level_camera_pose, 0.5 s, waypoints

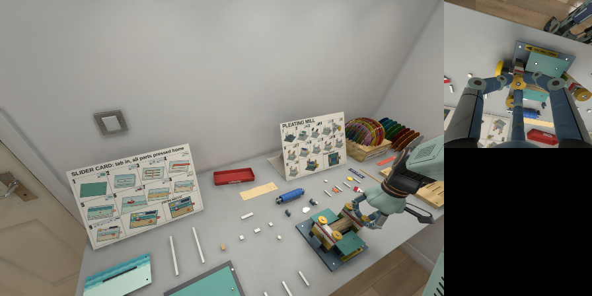R 494 539 316, 0 100 1, -99 1 -12, 21, tips 0 -18 145, 17 9 145, -16 10 144. Base. Camera 668, 0 60 80, 100 0 0
R624635329500600501401501488021t500500500i500500500m500500500 B500500500

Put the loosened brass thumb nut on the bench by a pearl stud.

R624633329501600501416501445006t500510495i484491491m515493492
